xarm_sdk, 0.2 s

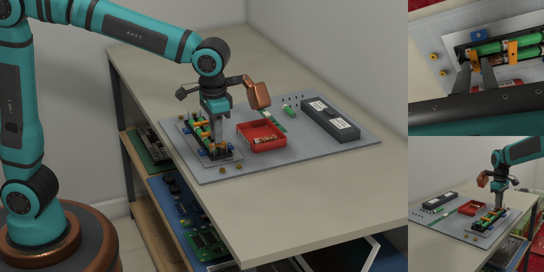R 627 -196 67, 0 1 -100, -25 97 1, 20. Camera 541 -1786 898, 3 89 -46, 100 -7 -7
arm.set_servo_cartesian([626.7, -195.7, 66.6, 179.5, 0.0, -165.7])
arm.set_gripper_position(152)

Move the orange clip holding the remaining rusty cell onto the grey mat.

arm.set_servo_cartesian([627.3, -198.5, 51.4, 179.9, 0.0, -165.7])
